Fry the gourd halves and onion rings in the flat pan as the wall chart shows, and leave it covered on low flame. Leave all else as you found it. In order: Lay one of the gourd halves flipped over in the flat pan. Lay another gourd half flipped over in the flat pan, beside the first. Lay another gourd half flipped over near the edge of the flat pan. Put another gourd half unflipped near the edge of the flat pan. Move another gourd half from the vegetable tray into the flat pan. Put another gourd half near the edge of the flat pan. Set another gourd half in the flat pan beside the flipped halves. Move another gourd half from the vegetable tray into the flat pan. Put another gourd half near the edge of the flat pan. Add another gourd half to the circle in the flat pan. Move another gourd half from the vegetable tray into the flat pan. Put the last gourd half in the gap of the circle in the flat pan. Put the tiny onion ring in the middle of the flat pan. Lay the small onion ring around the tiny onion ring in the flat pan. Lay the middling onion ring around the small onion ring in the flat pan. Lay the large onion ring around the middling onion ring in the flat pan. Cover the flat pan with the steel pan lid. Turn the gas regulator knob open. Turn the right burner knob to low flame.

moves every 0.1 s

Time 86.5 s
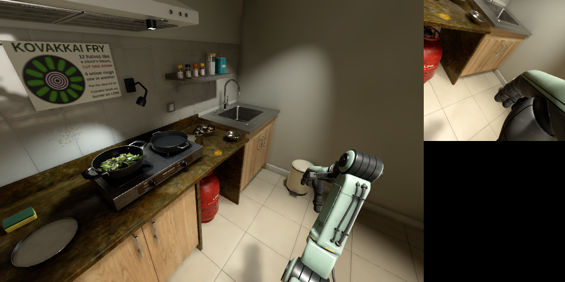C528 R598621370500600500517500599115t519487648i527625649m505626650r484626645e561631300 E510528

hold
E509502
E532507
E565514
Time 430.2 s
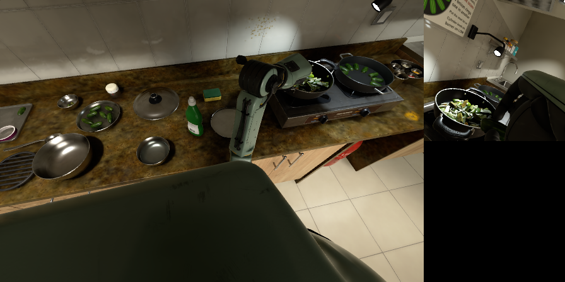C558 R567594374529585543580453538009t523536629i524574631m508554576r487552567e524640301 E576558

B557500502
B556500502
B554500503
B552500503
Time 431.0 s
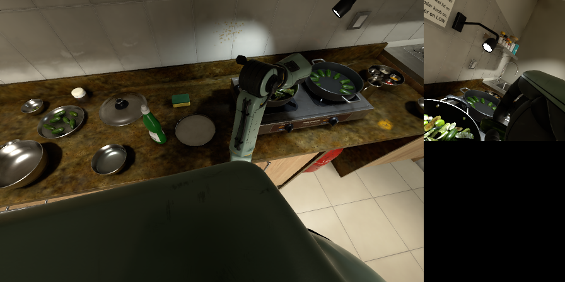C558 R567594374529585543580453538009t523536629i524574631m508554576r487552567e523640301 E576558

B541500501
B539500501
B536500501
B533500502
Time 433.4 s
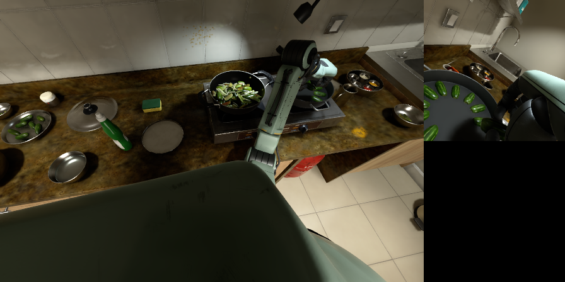C558 R603612387520597515592477532008t523536629i524574631m508554576r487552567e543626310 E576558

R540524515493505504500
R525532509496503502500
R511537504498501501500
R502533502
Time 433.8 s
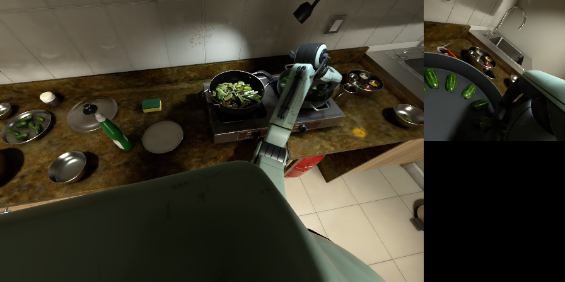C558 R614626391515599505594484529008t523536629i524574631m508554576r487552567e548622311 E576558

R500524501
R499517500t501507497i501493497
R500511499t500505498i500495498
R500505500
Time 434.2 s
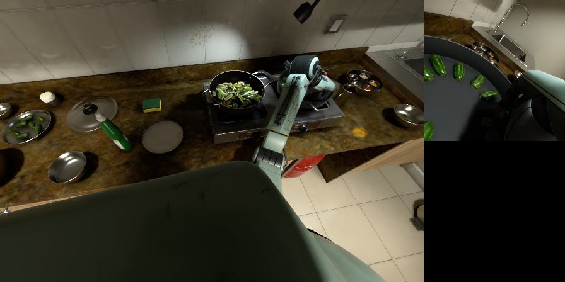C558 R614634392515599506594484529008t523536629i524574631m508554576r487552567e547626308 E576558

Ri501495498
hold
hold
Rt500503498i500497498
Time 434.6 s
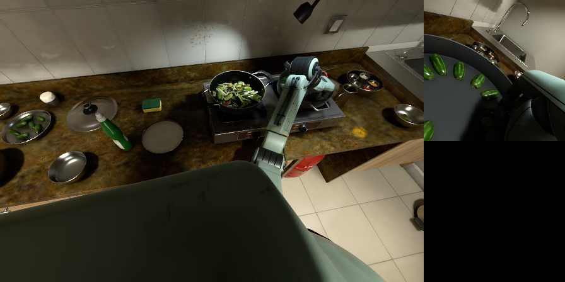C558 R614634392516599506594483529008t523536629i524574631m508554576r487552567e547626308 E576558

Rt500501500i500499500
Rt500499500i500501500
hold
Rt500498500i500502500
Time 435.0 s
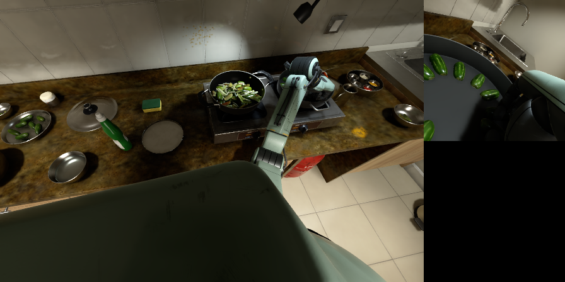C558 R614634392515599506594483529009t523536629i524575631m508554576r487552567e547626308 E576558

hold
Rt500496500i499504500
Ri499504500
hold
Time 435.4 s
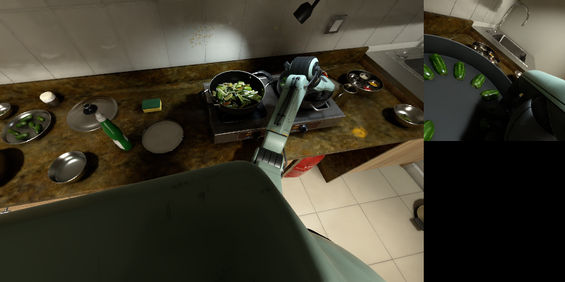C558 R614634392515599506594483529015t523532629i523579631m508554576r487552567e547626308 E576558

hold
R500498499
R500490499
R500481500i500501500m500499503r500499503
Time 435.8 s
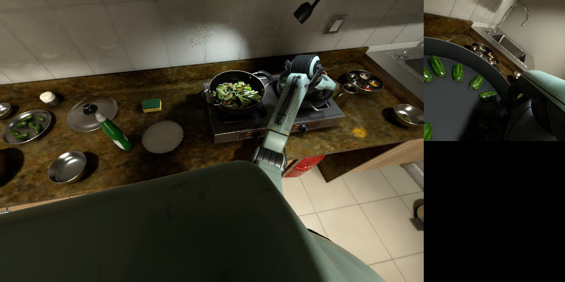C558 R614631392515599506594483529016t523531629i523580631m508554576r487552568e547626308 E576558

R500471500m500499507r500497507
R503464498501502500500m500501508r500497508
R514460493505509500500t500501500m500500507r500498508
R524460487509515501500m499500507
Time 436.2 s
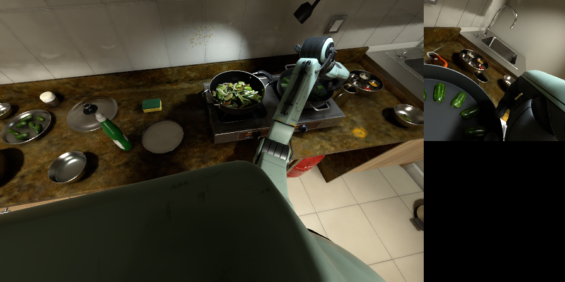C558 R617618390516598509596482523016t523532629i523581631m508553584r487548576e550619313 E576558

R532464483511519501500r500500503
R534468481512521501500i500500499
R531473482511520501500m500500501r500500501
R524478486509516500500
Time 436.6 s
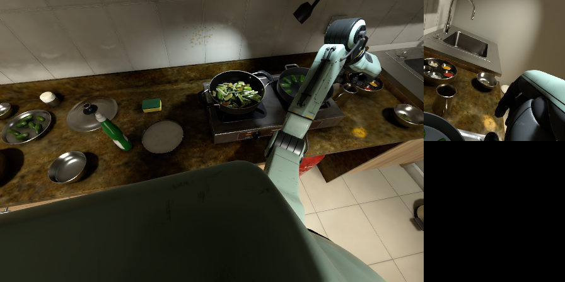C558 R632602383519596522598484487015t523532629i523581630m508553589r487548579e558611314 E576558

R513488492505508499500m500500501
hold
hold
hold
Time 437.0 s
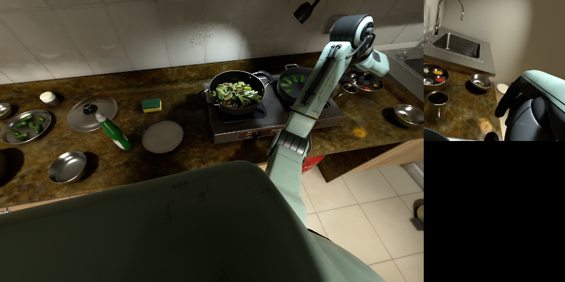C558 R634600381521595524597483483015t523532629i523581630m508553589r487548579e560610314 E576558

hold
hold
B498500501
B495500500
B492500500
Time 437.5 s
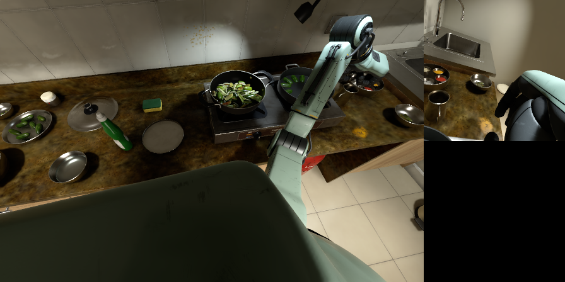C558 R634601381521595523597483483015t523532629i523581630m508553589r487548579e559610314 E576558

R499499499 B489500500
R500499499 B486500500
B483500499
B480500499
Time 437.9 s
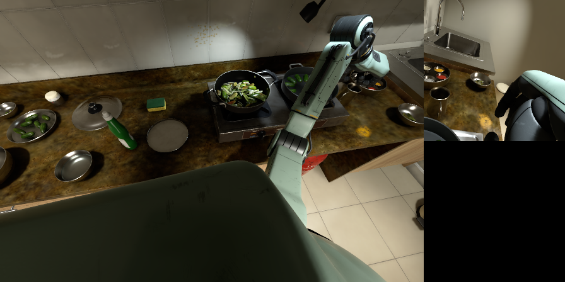C558 R634600381521595523597483483015t523532629i523581630m508553589r487548579e559610314 E576558

B477500499
B474500500
B471500500
B468500499
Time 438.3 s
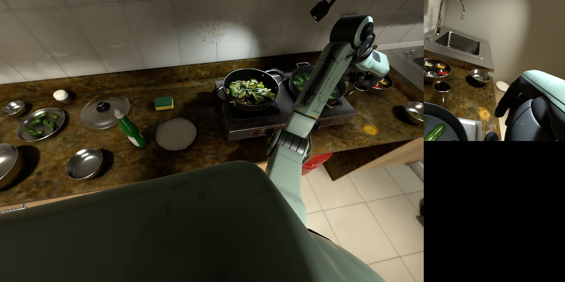C558 R634600381521595523597483483015t523532629i523581630m508553589r487548579e560610314 E576558

B465500499
B463500499
B461500499
B458500499
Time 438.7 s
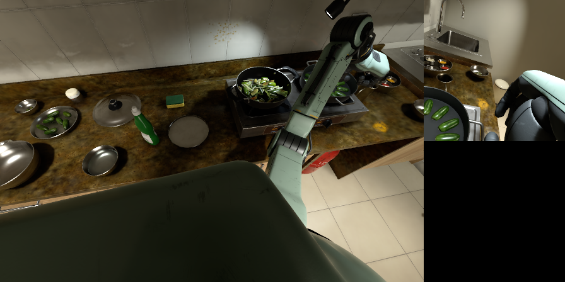C558 R634600381521595523597483483015t523532629i523581630m508553589r487548579e560610314 E576558

B455500499
B453500499
B451500499
B449500500
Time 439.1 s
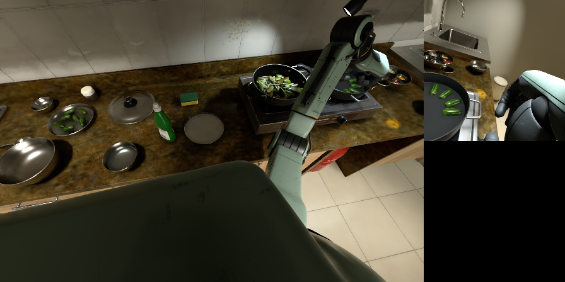C558 R634600381521595523597483483015t523532629i523581630m508553589r487548579e560610314 E576558

B447500499
B445500499
B443500499
B442500499
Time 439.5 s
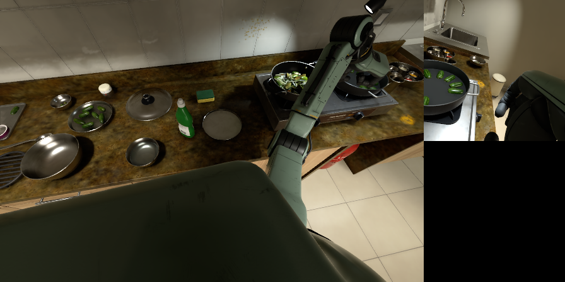C558 R634600381521595523597483483015t523532629i523581630m508553589r487548579e560610314 E576558

B440500499
B439500499
B438500499
B436500499
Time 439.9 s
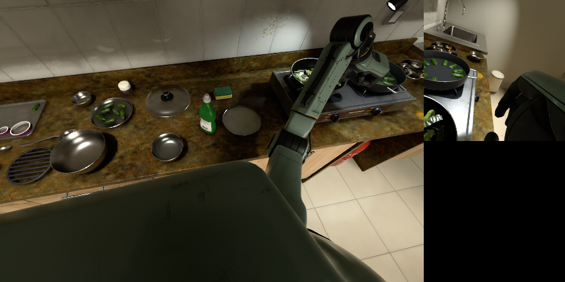C558 R634600381521595523597483483015t523532629i523581630m508553589r487548579e560610314 E576558

B435500499
B434500499
B434500499
B433500498
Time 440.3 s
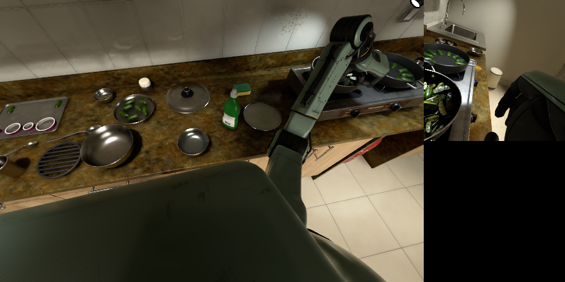C558 R634600381521595523597483483015t523532629i523581630m508553589r487548579e556610313 E576558

B433500498
B432500499
B432500499
B431500499
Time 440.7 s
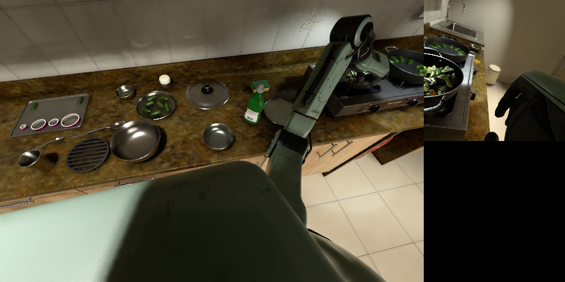C558 R634600381521595523597483483015t523532629i523581630m508553589r487548579e560610314 E576558

B432500499
B432500499
B433500498
B433500498
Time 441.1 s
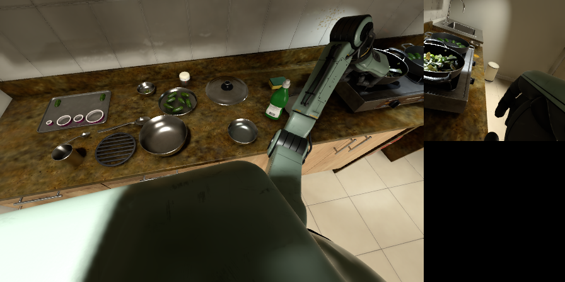C558 R634600381521595523597483483015t523532629i523581630m508553589r487548579e560610314 E576558

B434500499
B434500499
B435500499
B437500499
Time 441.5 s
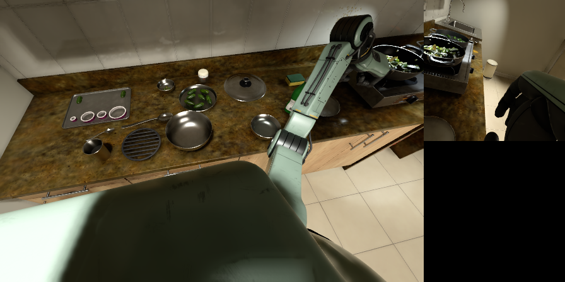C558 R634600381521595523597483483015t523532629i523581630m508553589r487548579e560610314 E576558

B438500499
B439500499
B440500499
B442500499
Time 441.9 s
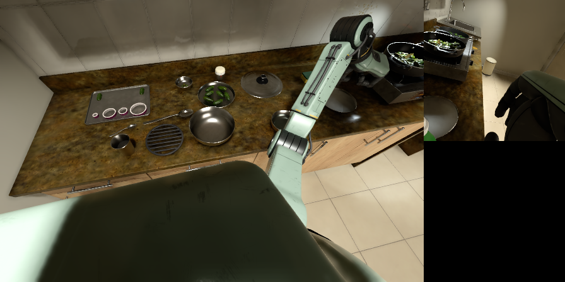C558 R634600381521595523597483483015t523532629i523581630m508553589r487548579e560610314 E576558

B444500499
B445501499
B447501499
B449500500
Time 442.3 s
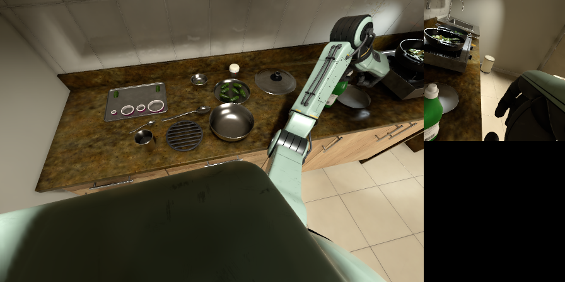C558 R634600381521595523597483483015t523532629i523581630m508553589r487548579e560610314 E576558

B452500501
B454500500
B456500499
B458500499
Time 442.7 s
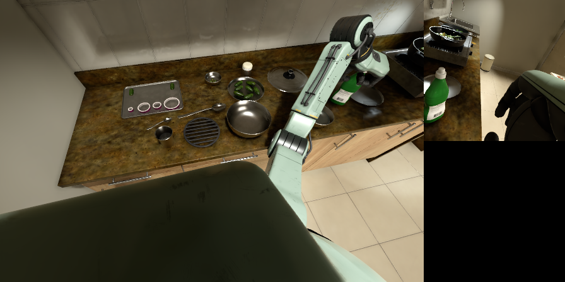C558 R634600381521595523597483483015t523532629i523581630m508553589r487548579e560610314 E576558

B461500499
B464500500
B466500500
B468500499
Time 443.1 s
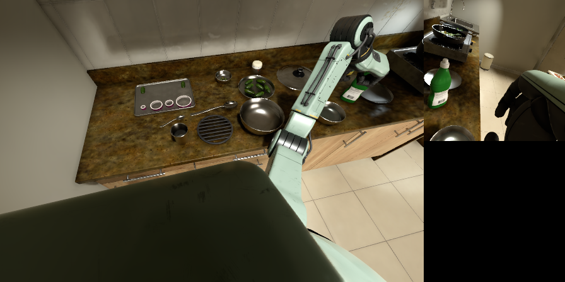C558 R634600381521595523597483483015t523532629i523581630m508553589r487548579e560610314 E576558

B471500499
B475500499
B478500500
B480500500
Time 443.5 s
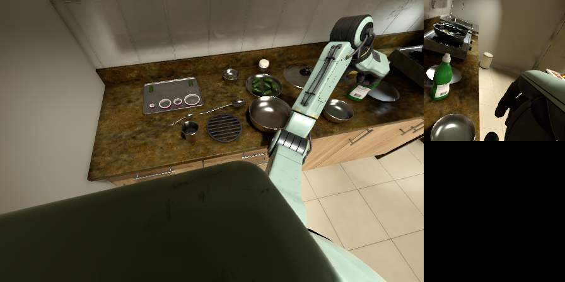C557 R634600381521595523597483483015t523532629i523581630m508553589r487548579e559610314 E576558

B483500500
B486500500
B489500500
B492500500
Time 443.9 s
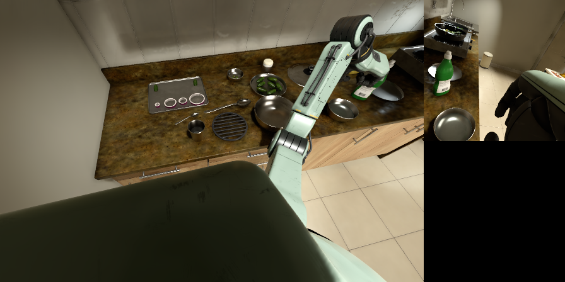C557 R634600381521595523597483483015t523532629i523581630m508553589r487548579e560610314 E576558

B496500500
hold
hold
hold
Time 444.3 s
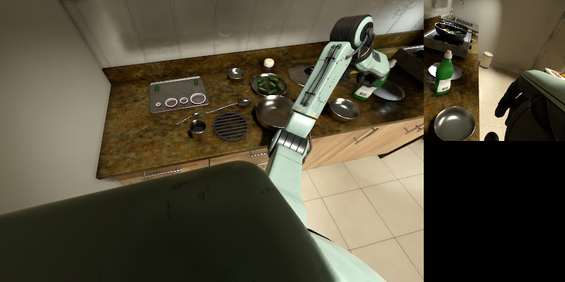C558 R634600381521595523597483483015t523532629i523581630m508553589r487548579e560610314 E576558

B501500504
B502500510
B504500518
B506500524
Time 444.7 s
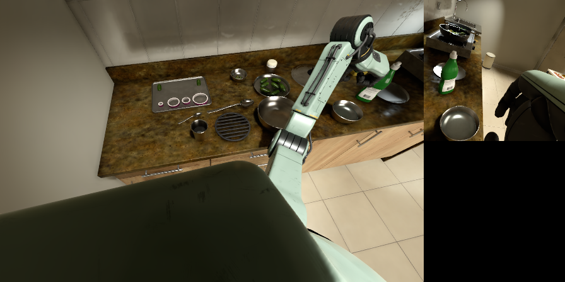C557 R634600381521595524597483483015t523532629i523581630m508553589r487548579e560610314 E576558

R499500501 B508500531
R499500501 B509500537
B510500542
B511501547
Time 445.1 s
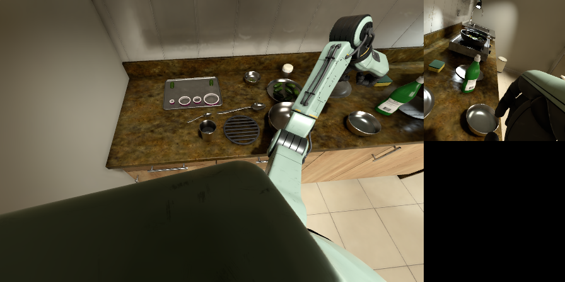C558 R634600382521595523597483483015t523532629i523581630m508553589r487548579e560610314 E576558

B512501553
R500500501 B514501556
B515501559
R500500500 B515501562
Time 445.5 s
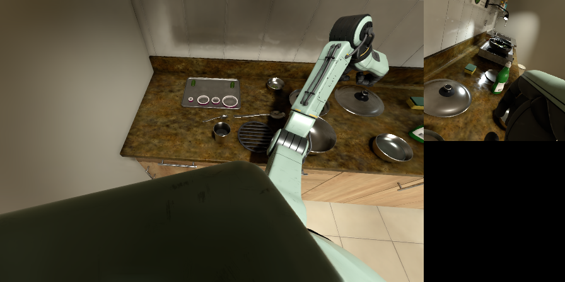C558 R634600382521595523597483483015t523532629i523581630m508553589r487548579e560610314 E576558

B515501565
R499500500 B516501566
B517501567
R500500500 B517501567
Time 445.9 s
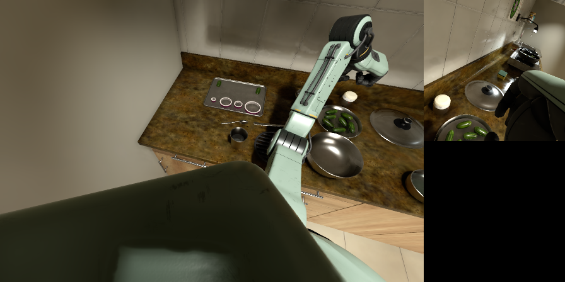C558 R634600382521595523597483483015t523532629i523581630m508553589r487548579e560610314 E576558

B516501567
B515501566
B515501564
B515501562
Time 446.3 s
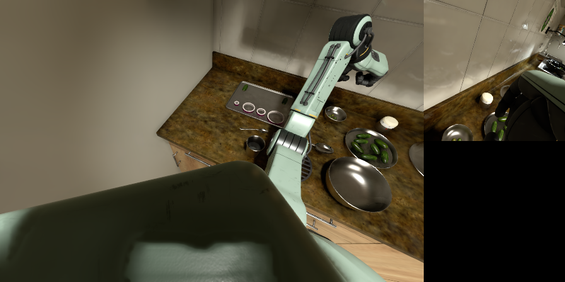C558 R634600382521595523597483483015t523532629i523581630m508553589r487548579e560610314 E576558

B515501559
B513501554
B512501549
B511501545
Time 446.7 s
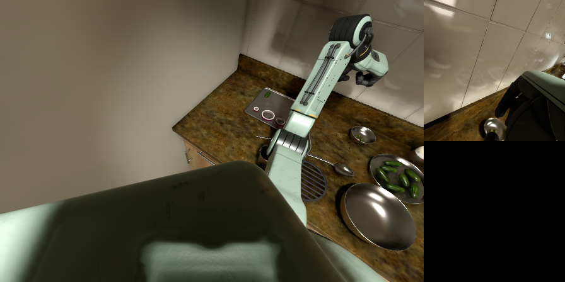C558 R634600382521595523597483483015t523532629i523581630m508553589r487548579e559610314 E576558

R500500499 B510501540
R501500499 B508501534
R501500499 B507501528
B505501522
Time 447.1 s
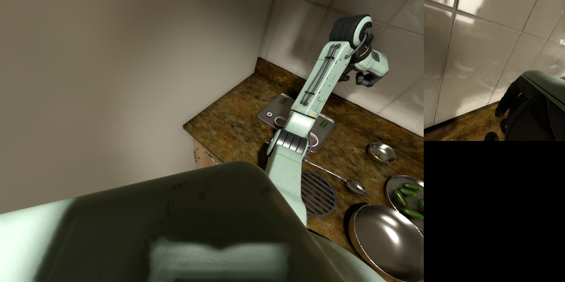C558 R634600382521595523597483483015t523532629i523581630m508553589r487548579e559610314 E576558

R500499499 B503501515
R501499498 B502501508
hold
hold
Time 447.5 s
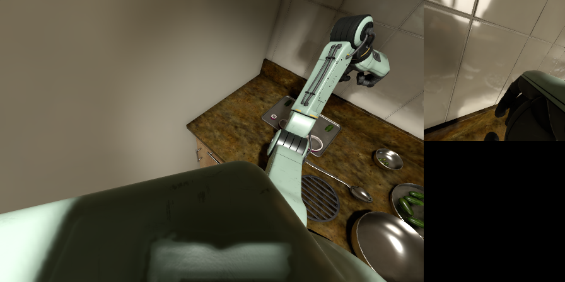C558 R634600381521595523597483483015t523532629i523581630m508553589r487548579e560610314 E576558

hold
hold
R503516497499505502500 B500500500
R507533493499511504500
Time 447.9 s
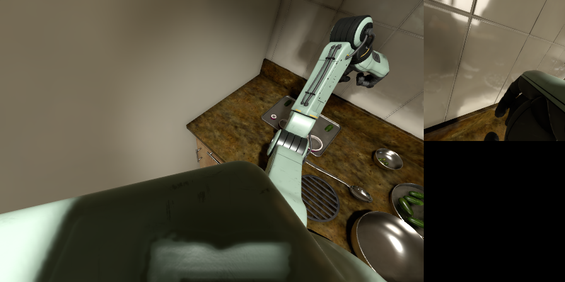C557 R635603381520595522597484480015t523532629i523581630m508553589r487548579e560610314 E576558

R510545491499515505500
R511550489498518506500
R510551488498518507500
R510551488499518506500
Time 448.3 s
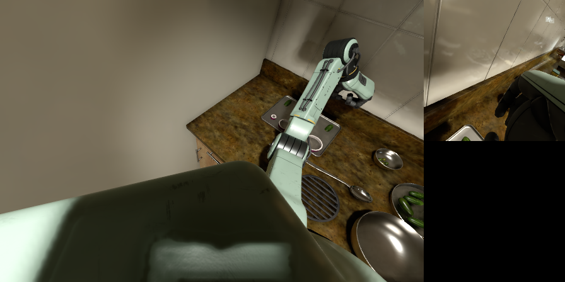C558 R639624376516597515590492456015t523532629i523581630m508553589r487548579e561612312 E576558

R510551488499517506500
R510548488499516506500
R508540490499514505500
R506531492500511504500
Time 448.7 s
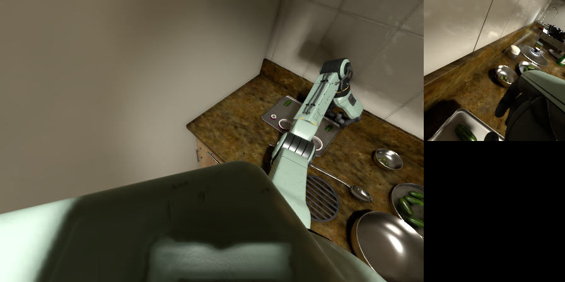C558 R643645371511599511577499436015t523532629i523581630m508553590r487548579e564610311 E576558

R503517495500506502500
hold
hold
hold
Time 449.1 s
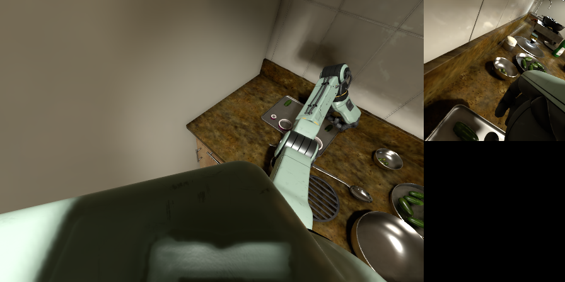C558 R644650370510599510573500432015t523532629i523581630m508553590r487548579e565608312 E576558

R507516506505501496500
R514532512510501492500
R513534511509501492500
R508526508507501494500
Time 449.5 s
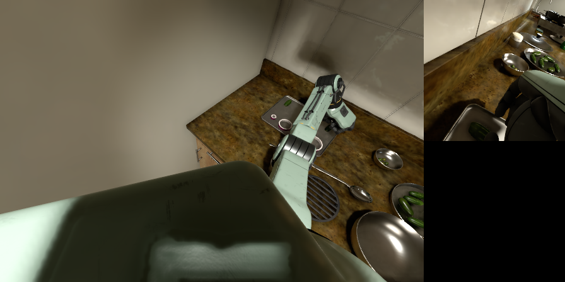C558 R648660373518596519572501431015t523532629i523581630m508553590r487548579e564612310 E576558

R504519504
R501514502
R498508503
R494503505
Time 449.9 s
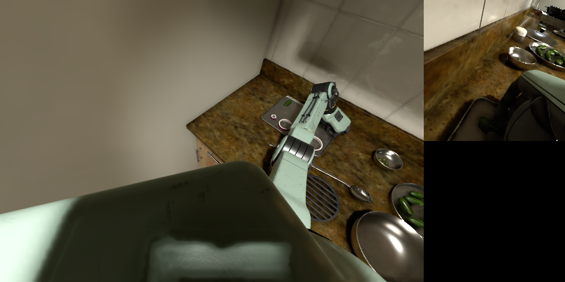C558 R649666375520595522572501430015t523532629i523581630m508553590r487548579e564612310 E576558

R493501507
R495501507
R501500506
R506500505
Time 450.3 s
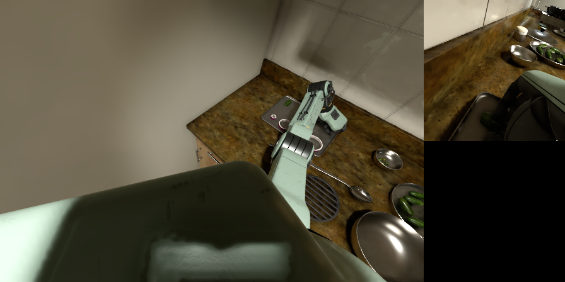C558 R647667378521595523572501430015t523532629i523581630m508553590r487548579e563610312 E576558

R506503502
R502504500
R500504499
Rt499499500
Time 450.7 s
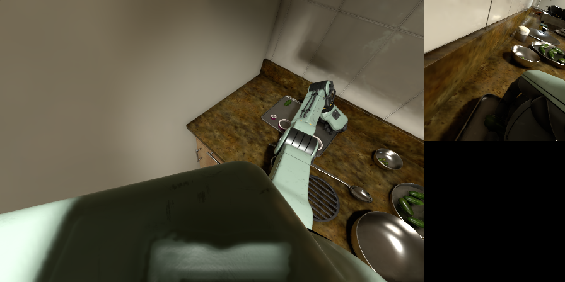C557 R649667379521595523572501430015t523533629i523581630m508553590r487548579e565606313 E576558

hold
Ri500500501
Rt499501500i500499501
Rt499504501i500496501
Rt500504500
R499503500t500504500i500495500
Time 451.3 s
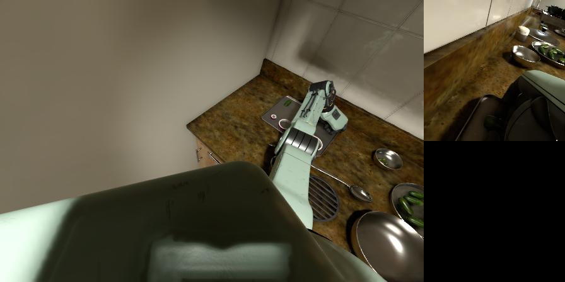C557 R649667379521595523572501430011t522535629i523578630m508553590r487548579e565606313 E576558

Ri501495500
Rt500500501i500498500
Rt500501499i500497499m500500499r500500499
Rt500505497i501494497m500500496r500500497
R500502500t501508496i502491495r500500496
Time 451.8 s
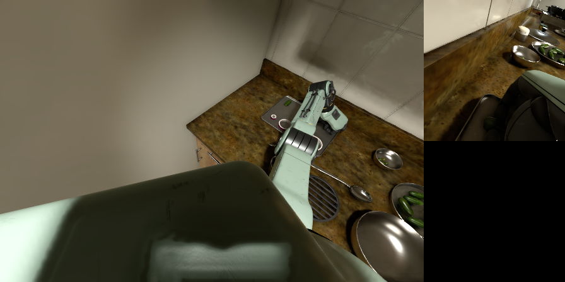C557 R649667379521595523572501430009t523536628i524576630m508553589r487548579e565606313 E576558

R499498500i502491496m500500496
R499491500t501510497i502490496m500500496r500500497
R500483500t500506498i501493498r500500497
R499476500t500504499i500496499m501500496r500500497
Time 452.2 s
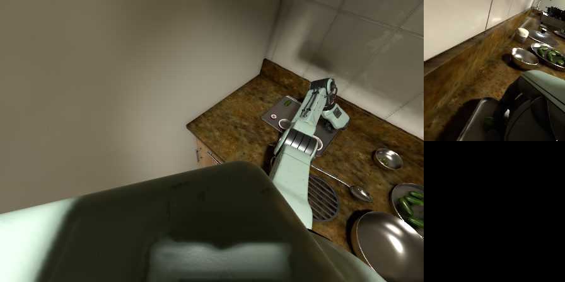C558 R649664379521595523572501430009t523536629i524574630m508553583r487548574e564607313 E576558

R496468500500499499500t500504498m501500496r500501497
R490462501500498497500t500505498i500496498r500501497
R481459502499498496500t501506497i501495497m500500497r500501497
R473459504499497495500t501507497i501493497m500501497r500501497
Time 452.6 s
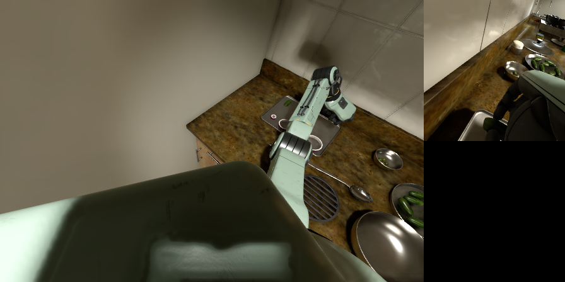C558 R644648379523594523573498432009t523536629i524575630m509553579r487549570e561612312 E576558

R470459505499496494500t501509496i502492496
R468459504498496493500i502491496m500501498r500502498
R468458504498496493500t501510496
R468458503499496493500t500511496i501490496
